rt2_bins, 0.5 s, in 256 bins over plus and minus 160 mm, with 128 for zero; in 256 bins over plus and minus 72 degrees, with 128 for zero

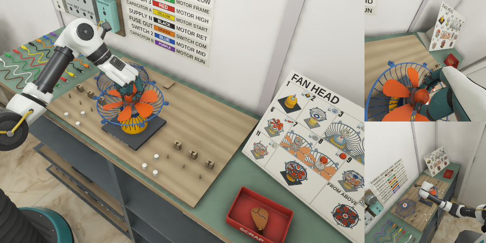R 489 -459 162, 1 1 -100, 18 -98 -1, 27, tips 16 26 125, 24 68 125, 6 68 125, -11 42 56, -22 41 51. Base. Camera -34 -890 731, 62 29 -72, 44 -90 1

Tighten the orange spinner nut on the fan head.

0 128 127 128 128 128 159 146 127 114 130 129 137 129 128 137 129 129 125 131 127 128 131 128 128 128
